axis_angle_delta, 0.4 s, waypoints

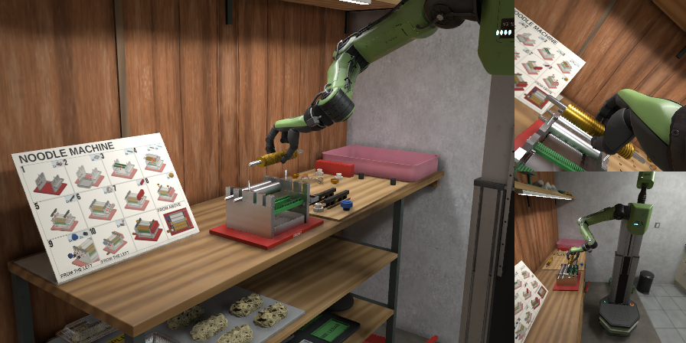R 266 -526 214, 1 -36 -93, 11 -93 36, 25, tips 15 29 124, 23 69 125, 6 69 125, -10 42 56. Base. Camera 1243 386 469, -68 -70 -22, -71 70 0

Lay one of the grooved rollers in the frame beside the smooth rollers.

position: 0.6 0.0 -4.5; rotation: 1.00 0.00 0.06 6.3; gripper: 1.0; thumb: 0.1 1.5 -0.4; index: -0.1 -0.7 -0.2; middle: 0.0 -0.7 -0.3; ring: 0.0 0.0 0.0
